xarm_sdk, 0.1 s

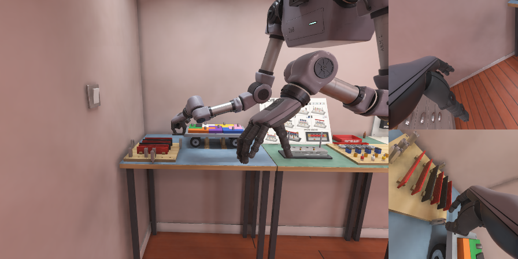R 474 -442 87, -13 -39 -91, 84 -53 11, 13, tips 15 27 124, 22 65 126, 5 44 74, -11 40 66, -27 38 59. L 340 301 222, -1 9 -100, -100 4 2, 96, tips 15 12 123, 26 -105 124, 5 -106 125, -16 -106 122, -40 -102 103. Base. Camera 590 784 415, -15 -96 -24, -99 16 0
right.set_servo_cartesian([473.9, -442.3, 86.9, 173.1, 23.4, 54.7])
right.set_gripper_position(111)
right.move_thumb(14.7, 26.9, 124.5)
right.move_index(22.1, 65.4, 125.6)
right.move_middle(5.0, 43.6, 74.4)
right.move_ring(-11.3, 40.1, 66.0)
right.move_little(-27.0, 37.5, 59.4)
left.set_servo_cartesian([340.0, 300.6, 222.1, 179.0, 5.2, -92.5])
left.set_gripper_position(850)
left.move_thumb(15.0, 12.0, 123.1)
left.move_index(25.9, -105.4, 124.4)
left.move_middle(5.0, -106.2, 125.3)
left.move_ring(-16.1, -106.3, 121.7)
left.move_little(-39.7, -102.0, 103.2)
base.move(0.0, 0.0, 0.0)

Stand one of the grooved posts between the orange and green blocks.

right.set_servo_cartesian([473.8, -439.3, 85.4, 171.8, 27.3, 58.2])
right.set_gripper_position(112)
right.move_thumb(14.6, 26.9, 124.9)
right.move_index(21.7, 66.0, 126.0)
right.move_middle(5.0, 43.6, 74.5)
right.move_ring(-11.3, 40.1, 66.1)
right.move_little(-27.0, 37.5, 59.5)
left.set_servo_cartesian([340.0, 300.8, 222.2, 179.0, 5.2, -92.5])
base.move(-0.2, 0.1, 0.0)
